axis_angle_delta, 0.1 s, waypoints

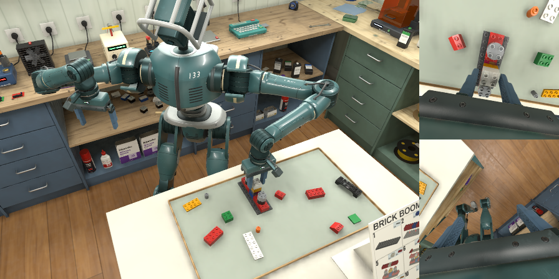R 345 -234 286, 0 0 -100, 0 -100 0, 110. L 352 329 86, 1 0 -100, 55 -83 0, 43. Base. Camera 1065 306 958, -71 -15 -68, -18 98 -2

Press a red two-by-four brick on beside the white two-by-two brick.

right position: 0.0 0.0 0.0
left position: 0.2 -0.1 3.1; rotation: 0.98 -0.10 0.15 0.3
base: 0.0 0.0 0.0
